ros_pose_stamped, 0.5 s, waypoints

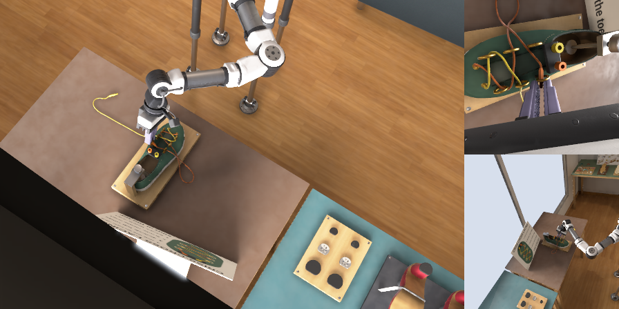R 829 74 109, 43 6 -90, 90 -5 43, 8. Base. Camera 1322 504 1699, -34 -10 -93, -48 87 8
pose: {position: {x: 0.8287, y: 0.0738, z: 0.1090}, orientation: {x: 0.702, y: 0.676, z: 0.182, w: 0.130}}
gripper: {position: 0.0083}
base: {forward: 0.0000, left: 0.0000, turn_left: 0.000}

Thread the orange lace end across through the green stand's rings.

pose: {position: {x: 0.8292, y: 0.0283, z: 0.1274}, orientation: {x: 0.711, y: 0.657, z: 0.200, w: 0.147}}
gripper: {position: 0.0003}
